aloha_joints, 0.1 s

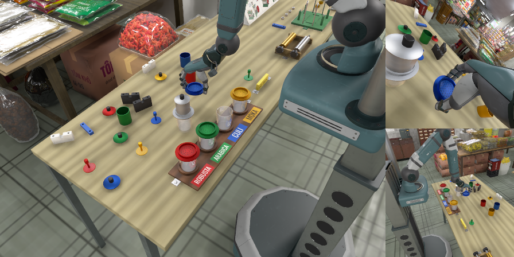R joints -12 44 130 -33 0, 499 111 96, 2 0 -100, 98 21 3, 69, tips 15 4 124, 24 88 125, 6 89 125. Torso joints 771. Base. Camera -103 754 775, 49 -50 -71, -75 -66 -5
[-0.215, 0.776, 2.274, -0.579, -0.001, 0.72, 0.015, 0.004, 0.124, 0.024, 0.088, 0.125, 0.006, 0.089, 0.125, 0.771, 0.000, 0.000, 0.000]

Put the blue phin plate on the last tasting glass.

[-0.261, 0.685, 2.393, -0.598, 0.003, 0.56, 0.016, 0.022, 0.124, 0.023, 0.078, 0.125, 0.006, 0.082, 0.125, 0.771, 0.000, 0.000, 0.000]
